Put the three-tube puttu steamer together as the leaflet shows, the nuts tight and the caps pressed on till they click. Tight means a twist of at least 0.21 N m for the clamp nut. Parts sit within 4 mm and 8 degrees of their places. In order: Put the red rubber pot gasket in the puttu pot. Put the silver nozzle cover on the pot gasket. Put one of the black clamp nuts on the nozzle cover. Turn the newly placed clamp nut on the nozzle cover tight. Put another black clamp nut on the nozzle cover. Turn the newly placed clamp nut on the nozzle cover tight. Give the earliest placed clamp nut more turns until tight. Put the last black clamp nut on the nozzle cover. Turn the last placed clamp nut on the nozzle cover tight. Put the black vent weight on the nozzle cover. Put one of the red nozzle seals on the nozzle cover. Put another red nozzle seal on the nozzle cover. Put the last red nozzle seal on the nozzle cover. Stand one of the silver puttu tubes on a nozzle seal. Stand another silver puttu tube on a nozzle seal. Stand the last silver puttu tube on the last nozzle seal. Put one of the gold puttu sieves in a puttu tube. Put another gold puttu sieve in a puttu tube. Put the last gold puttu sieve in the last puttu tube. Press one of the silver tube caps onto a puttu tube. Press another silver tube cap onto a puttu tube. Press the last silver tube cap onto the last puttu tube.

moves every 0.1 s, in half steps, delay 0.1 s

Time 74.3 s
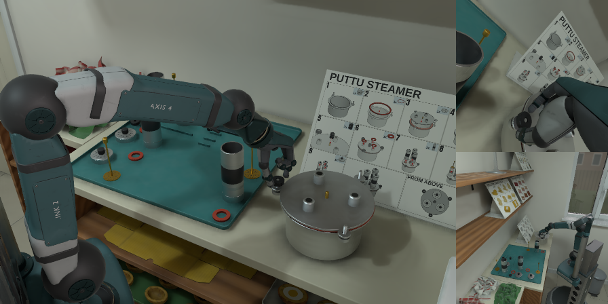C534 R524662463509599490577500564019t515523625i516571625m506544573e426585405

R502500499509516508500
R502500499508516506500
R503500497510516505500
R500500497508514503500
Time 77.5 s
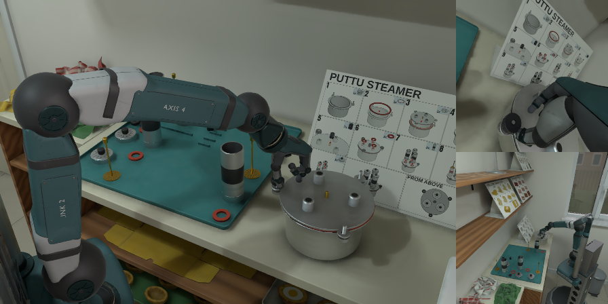C534 R530662461500600500589500545020t514522625i515571625m506543574e430585407

R481500524500492500500t502501500
R487502527500492500500
R494502529500494500500t506504499
R502502533500496500500t507506499
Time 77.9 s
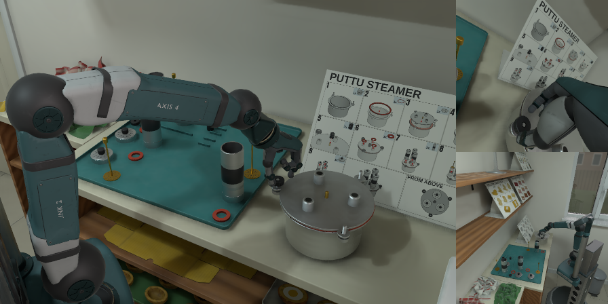C534 R526662465500600500587500549024t511518625i515571625m506543574e428585406

R488500516502496499500t506508499
R454498487t503509499
R450496470t500506499
R483498478500504500500t498500500
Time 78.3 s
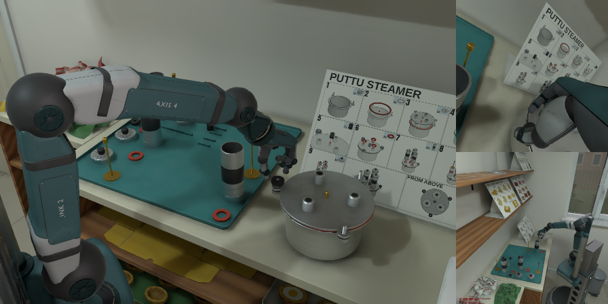C534 R522662467500600500586500552019t518524624i515571625m506544574e426585405

R515502487500506503500t497498501
R525502483498506501500
R519500473500508500500
R513502470500508500500
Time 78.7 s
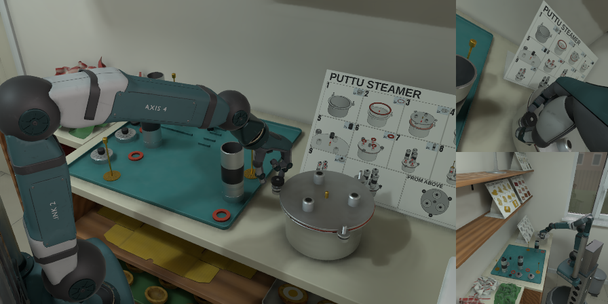C534 R520662464500600500587500550019t516524624i515572626m506544574e424585404

R506502468498508501500i500496500
R501502467498506501500i500495499
R515500487500504500500
R549500516
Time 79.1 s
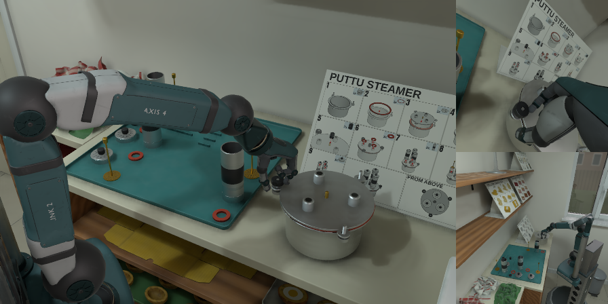C534 R522662457500600500589500545019t515523625i515571626m506543574e422585403

R553502528i500501500
R520504520500496500500
R485498513
R475498517500494500500
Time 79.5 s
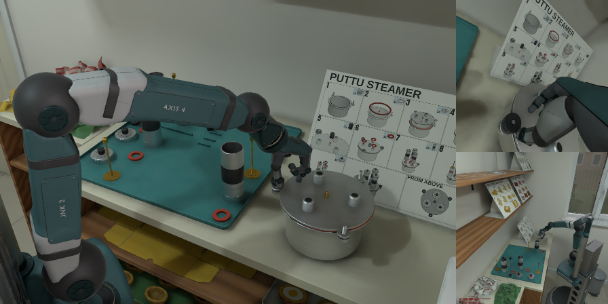C534 R530662461500600500589500545019t514523625i515570625m506544574e430585407

R481500524500492500500
R488502529500492500500t504501499
R492500531500494500500
R501500531500496500500t506506499
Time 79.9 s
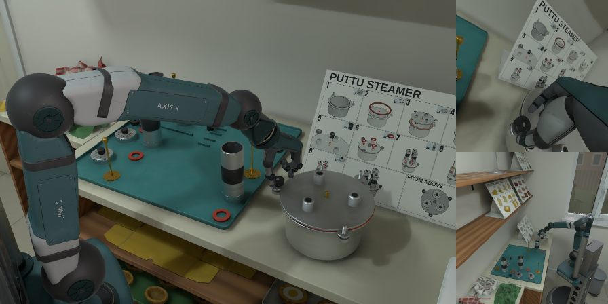C534 R526662464500600500587500549023t511519625i515570625m506544574e428585406

R488500516502496499500t505508499
R454500487t503510499
R449498473500500500500
R482498476500504500500t498501500
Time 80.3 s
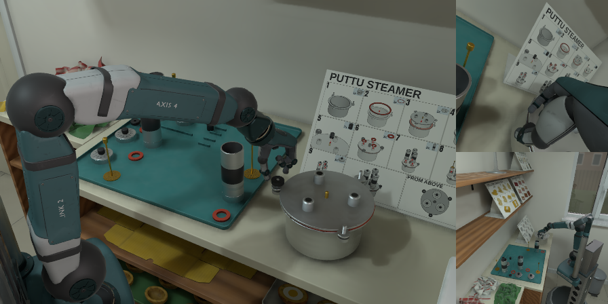C534 R524662468500600500586500552020t517522624i515571625m506544574e426585405

R515502487498506501500t498498500
R524502485498506501500
R520500474500508500500
R515500468500508500500i499499500
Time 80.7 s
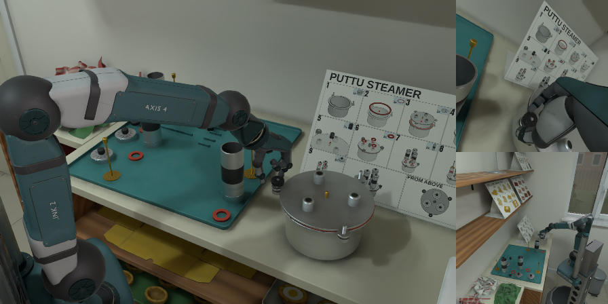C534 R521662464500600500587500549019t516524624i516572625m506544574e424585404

R507500472500506500500t499499501i499497500
hold
Ri500497500
hold
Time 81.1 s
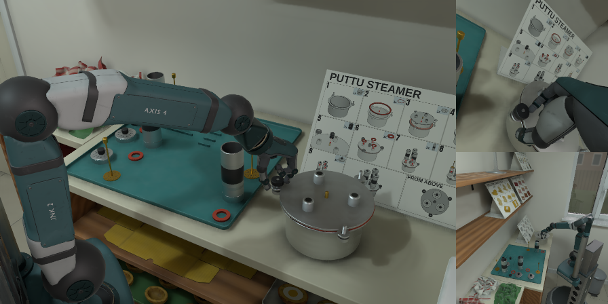C534 R523662459500600500589499546020t515522624i515572625m506543574e423585403

hold
hold
R498502489498502501500
R498502480498504501500
R512500492500504500500
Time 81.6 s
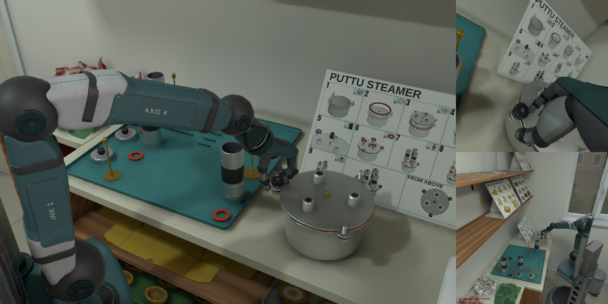C534 R523662458500600500589500545020t515522625i515571626m506543574e423585403

R528500507i501500500
R526502512i500501500
hold
hold
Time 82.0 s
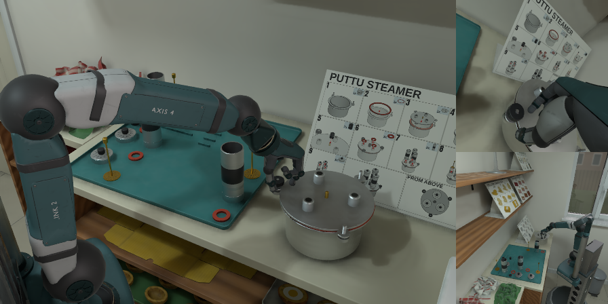C534 R527662458500600500590500544020t515522625i515570626m506543574e426585405

hold
R515500511
R526500520500498500500
R513502521500496500500
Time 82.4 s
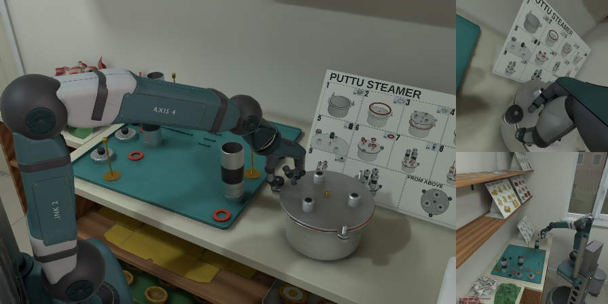C534 R527662459500600500590500544020t515522625i515571626m506543574e427585405

R488500513500496500500
R477498513502494499500
R479500521500494500500
R484502527500494500500t503502500
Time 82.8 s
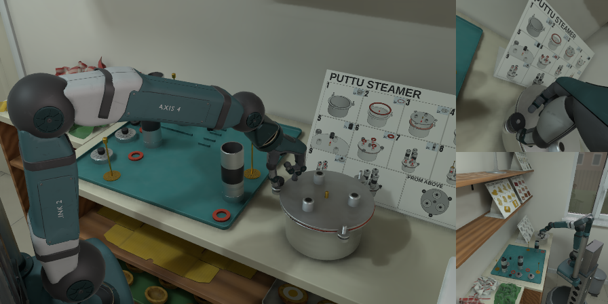C534 R527662462500600500588500547021t513521625i515571626m506543574e428585406

R490500531500494500500t505503499
R498500531500494500500t506505499
R500500524500496500500t505507499
R473500500500498500500t503507499
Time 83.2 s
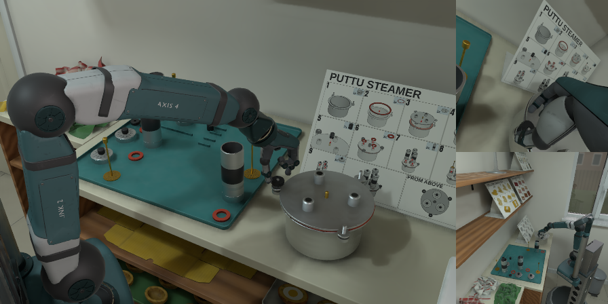C534 R525662468500600500586500551024t515518625i515571626m506543574e429585407

R446498475t501506499
R462498472t498501500
R500500484500504500500t497498501
R523502487498506501500
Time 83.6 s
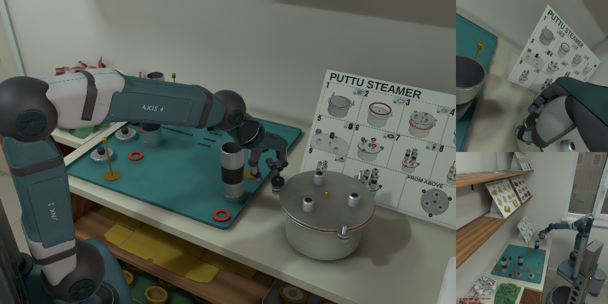C534 R518662465501600500586499552017t518525624i515571626m506544574e423585403

R521500479500508500500
R516500470500508500500
R512500468500508500500
R504500468498506501500i500495499
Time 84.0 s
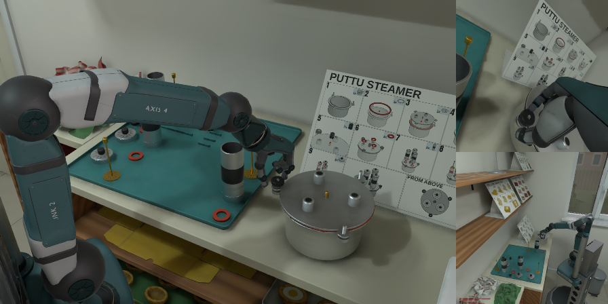C534 R522662462500600500588500548021t515523625i515575626m506544574e424585404

R502500472498506501500
R531502499i500496499
R556502525
R539504527500498500500i500500501
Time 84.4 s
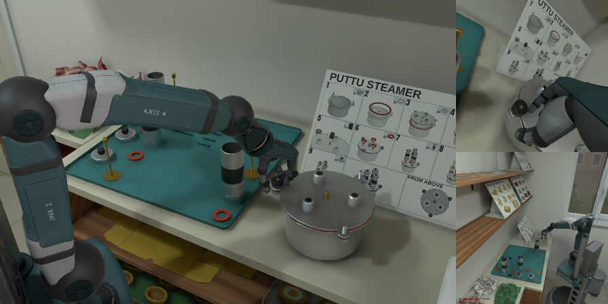C534 R524662458500600500590500544019t515522625i515570625m506543574e424585404

R499500517502496499500i500501501
R478496514500494497500
R479500521500494500500t503500500
R486502526500494500500
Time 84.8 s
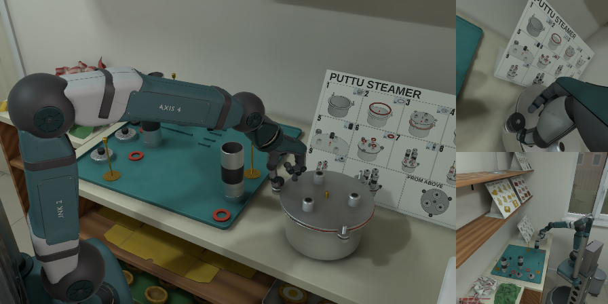C534 R528662462500600500589500546020t513522625i515571626m506543574e428585406

R488502529500494500500t505503499
R495500531500494500500t506506499
R498500525500496500500t505507499
R472500501t504508499
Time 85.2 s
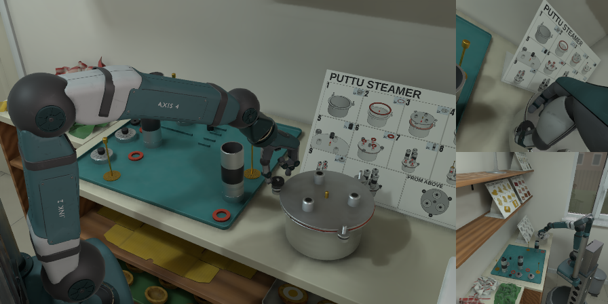C534 R525662468500600500586500551024t515518625i515571626m506543574e429585407

R446498475500498500500t501507499
R462498472500500500500t499501500
R501500483500504500500t497498501
R523502487500506500500
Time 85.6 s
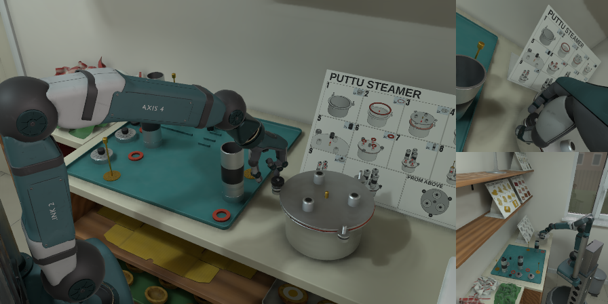C534 R518662465500600500586500552017t518525624i515571626m506543574e423585403

R521500479500508500500
R515500471500508500500
R512500468498508501500i500497499
R504500468498506501500
